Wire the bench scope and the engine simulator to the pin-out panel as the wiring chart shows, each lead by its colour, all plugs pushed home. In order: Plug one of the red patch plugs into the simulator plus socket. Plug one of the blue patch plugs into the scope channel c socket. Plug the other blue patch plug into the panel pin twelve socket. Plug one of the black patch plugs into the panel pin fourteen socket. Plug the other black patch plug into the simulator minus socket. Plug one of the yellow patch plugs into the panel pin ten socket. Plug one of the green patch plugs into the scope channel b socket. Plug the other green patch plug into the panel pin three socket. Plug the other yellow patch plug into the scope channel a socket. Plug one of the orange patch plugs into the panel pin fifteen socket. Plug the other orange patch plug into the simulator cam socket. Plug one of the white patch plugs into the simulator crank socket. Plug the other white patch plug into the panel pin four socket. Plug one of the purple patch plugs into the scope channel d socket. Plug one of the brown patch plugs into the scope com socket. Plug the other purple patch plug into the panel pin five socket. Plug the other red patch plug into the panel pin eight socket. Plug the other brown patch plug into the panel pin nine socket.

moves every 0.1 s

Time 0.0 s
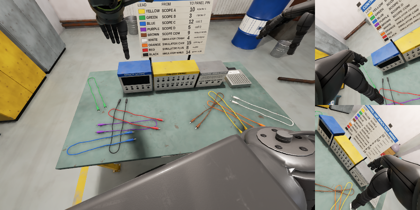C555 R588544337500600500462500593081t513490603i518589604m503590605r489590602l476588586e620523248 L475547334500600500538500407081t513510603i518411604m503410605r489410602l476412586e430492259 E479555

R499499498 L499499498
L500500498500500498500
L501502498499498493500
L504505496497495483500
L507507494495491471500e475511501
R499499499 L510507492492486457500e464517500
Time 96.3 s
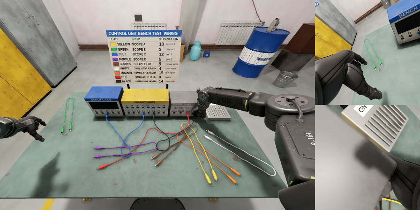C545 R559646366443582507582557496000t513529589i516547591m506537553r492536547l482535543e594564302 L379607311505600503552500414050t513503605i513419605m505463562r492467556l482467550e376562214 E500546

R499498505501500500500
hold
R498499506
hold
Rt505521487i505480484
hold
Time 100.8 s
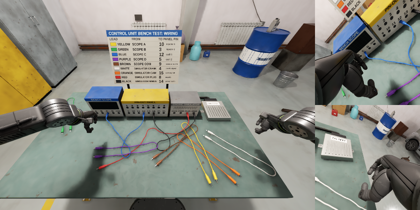C545 R614609318489599506558501581014t514521590i514558592m506536562r492534555l482533550e631563227 L430615322498599486505486401017t514482591i514442591m505463562r492467556l482467550e375556252 E500546

R544491481497484490500 L571511496497518501500t500499500i500502500
R527494489497490494500e496506484 L570511495497518501500t500496499i501505499m500500499r500499499l500500499e528494559
L570511494498518500500t500500499i500501500m501500500r500499500l500500501e533494560
L569511493498518500500t500496499i500503499r500500499l501500500e538496558
R500499499500500500500 L569511492498518499500t500499500i499498500m500500501r500500501l500500501e541503554
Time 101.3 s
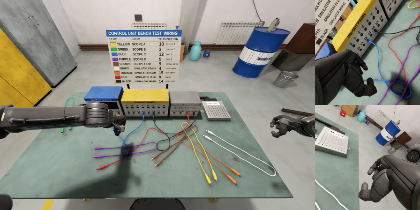C546 R624607315496600502548500588014t514521590i514558592m506536562r492534555l482533550e629566219 L461620320492598483478482404012t514478590i515445591m506463562r492466555l482467550e387555278 E500546

L569511490499518499500e546507549
R499499498 L569511490499518498500e550508546
L569512489499518498500e553509542
L569512489500518497500e553512536
R499499499 L568512488500518497500e556513531
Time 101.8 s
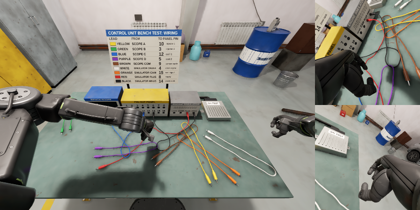C546 R624607315495600502548500587014t514521590i514558592m506536562r492534555l482533550e629566218 L492625316489598484452481414013t514478590i514443591m505464562r492466556l482467550e409558299 E500546

L568512487500518496500e555516525
L567513486501518495500e556516520
L567513485501517495500e555515516
L567514485501517495500
L567513484501517494500
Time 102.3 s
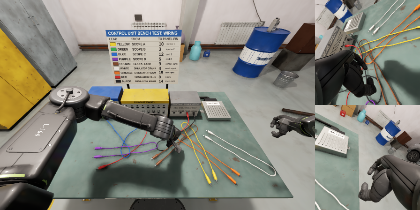C546 R624607315495600502548500587014t514521590i514558592m506536562r492534555l482533550e629566218 L523631310490599487430484431013t514478590i514443591m505464562r492466556l482467550e434564309 E500546

L566513482501518493500
L565514481502518493500e552516499
L564515479502518493500e552521494
L563516476502518493500e547538486
L561517472502518493500e541555477
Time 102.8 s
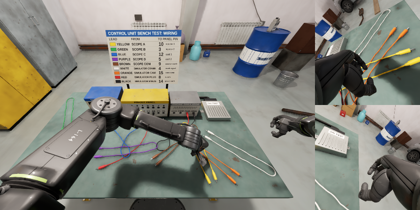C546 R623607315495600502548500587014t514521590i514558592m506536562r492534555l482533550e628566218 L552638301496599491412492453013t514478590i514443591m505464562r492466556l482467550e458574308 E500546

L556518469502517493500e537562469
L544517469502515493500e529555468
L530514471502512494500e520544470
L515509481e510528480
L505504491501503498500
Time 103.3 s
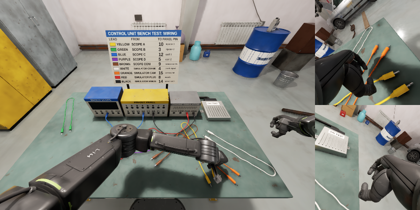C545 R623607315495600502548500587014t514521590i514558592m506536562r492534555l482533550e628566219 L568644289501600493404499471013t514478590i514443591m505464562r492466556l482467550e470596296 E500546

hold
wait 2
L499500500
hold
R498499499
R497499499
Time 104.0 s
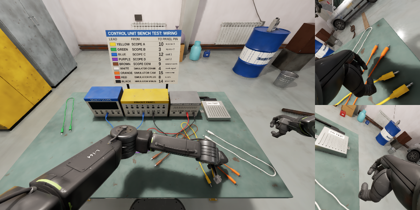C545 R623607315495600502548500587014t514521590i514558592m506536562r492534555l482533550e629566219 L569645290502600493404500471013t514478590i514443591m505464562r492466556l482467550e470597296 E500546

hold
hold
hold
L490501489e492514493
L482504479e484526486
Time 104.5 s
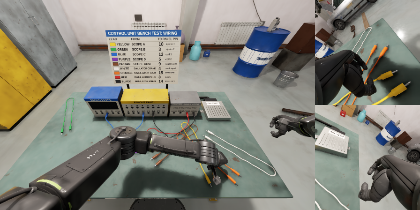C546 R623607315495600502548500588014t514521590i514558592m506536562r492534555l482533550e628566219 L567645288502600493404500471013t514478590i514443591m505464562r492466556l482467550e470598295 E500546

L479507475500501500500e481532481
L481508478e484529480
L484510481500501500500e487526480
L487512484e489520484
L491514489
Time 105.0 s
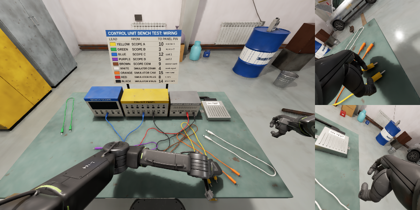C545 R623607315495600502548500587014t514521590i514558592m506536562r492534555l482533550e629566219 L560649279502600493404500472013t514478590i514443591m505464562r492466556l482467550e462610287 E500546

L495514494
L498513498
L499511499
L499507499
L498506499i500499501
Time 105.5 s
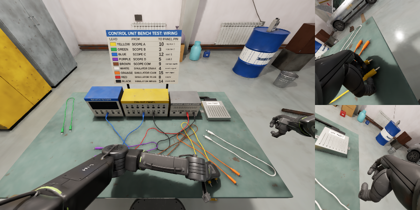C545 R623607315495600502548500587014t514521590i514558592m506536562r492534555l482533550e629566219 L560653279503600493404501472012t514478590i515444590m505464562r492466556l482467550e461613285 E500546

hold
Li499498502
Li500500501
hold
Lt500498501i500502501
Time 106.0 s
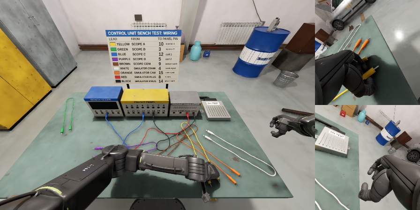C545 R623607315495600502548500588014t514521590i514558592m506536562r492534555l482533550e629566219 L559654278502600493404500472013t514478590i514443592m505464562r492466556l482467550e461613285 E500546

L499499499t500495500i500505500
L500498499
Li501505500
Li501505500
Lt501499500i501505500
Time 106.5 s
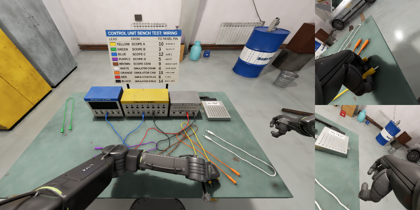C545 R623607315495600502548500587014t514521590i514558592m506536562r492534555l482533550e629566219 L559654278502600493404500472004t514473590i515450592m505464562r492466556l482467550e461613285 E500546

Lt500498500i500505500
Lt501502500i500501500
Lt501493496i501508495m500500499r500500498l501500499
L499498500t502484491i503515489m500500497l501500498
L499496499t503478486i505519484r500500497
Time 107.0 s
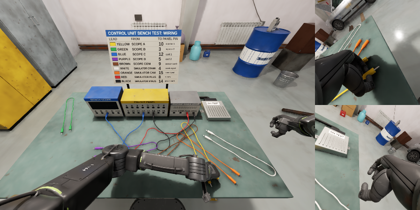C545 R623607315495600502548500587014t514521590i514558592m506536562r492534555l482533550e629566219 L559654278502600493404500472001t515472589i516453591m505464560r492466554l482467549e461613285 E500546

L499493499t503479488i505518486m500500497l501500498
L499489499t503479487i505520485m500500497r500500498l501500498
L498483499i505520485r500500498
L497477500500499500500m500500497r500500498l500500498
L494470502500492502500i505520484r500500498l500500498
